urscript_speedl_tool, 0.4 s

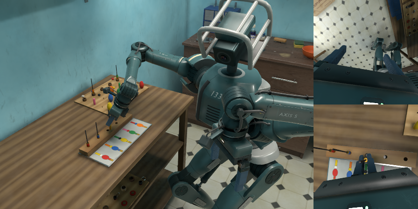R -228 742 1042, -49 86 11, 22 0 98, 11. L 175 541 536, 0 100 0, -33 0 94, 110. Base. Camera 822, -1 53 85, 100 2 0

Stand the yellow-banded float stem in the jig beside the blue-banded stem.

speedl(in_tool([0.023, 0.001, 0.028, 0.00, 0.00, 0.00]), a=5) # right
rq_move(255) # right
speedl(in_tool([0.000, 0.000, 0.000, 0.00, 0.00, 0.00]), a=5) # left
rq_move(0) # left
set_base([0.000, 0.000, 0.000])
